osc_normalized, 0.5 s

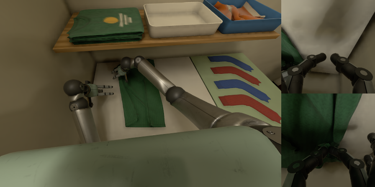R 694 82 803, 46 24 -85, -27 95 13, 0, tips 0 -9 146, 23 78 145, 0 8 148, -23 78 145. L 500 245 852, 46 -4 -89, 1 100 -4, 7, tips 0 13 145, 23 -101 130, 0 -11 146, -23 -99 132. Base. Head -6 59. Camera 122 -7 1412, 51 -6 -86, -11 -99 0

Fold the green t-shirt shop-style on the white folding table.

[-0.062, -0.202, 0.086, 0.021, -0.056, 0.030, 1.00, 0.000, 0.000, 0.000, 0.000, 0.000, 0.000, 0.000, 0.000, 0.000, 0.000, 0.000, 0.000, 0.000, 0.000, 0.000, 0.000, 0.000, 0.000, 0.89, 0.000, 0.000, 0.000, 0.000, 0.000, 0.000, 0.000, 0.000, 0.000, 0.000, 0.000, 0.000, 0.000, 0.000, 0.000, 0.000, 0.000]
